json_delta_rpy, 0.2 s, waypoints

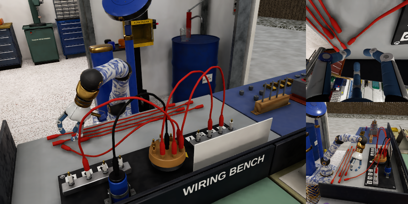R 449 -283 104, -26 -41 -88, 72 -68 10, 37, tips 0 -27 146, 23 14 147, -23 13 146. Base. Camera 1258 -283 592, -82 36 -45, 42 91 -4

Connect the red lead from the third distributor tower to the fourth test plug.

{"arm": {"position": {"x": -11.5, "y": -15.3, "z": -23.9}, "rotation": {"roll": 3.1, "pitch": -0.5, "yaw": -8.0}, "thumb": {"thumb_x": 0.0, "thumb_y": -0.3, "thumb_z": 0.5}, "index": {"index_x": -0.5, "index_y": 0.3, "index_z": -0.7}, "middle": {"middle_x": -0.8, "middle_y": 0.3, "middle_z": -0.3}}, "base": {"forward": -0.1, "left": 0.0, "turn_left": 0.0}}
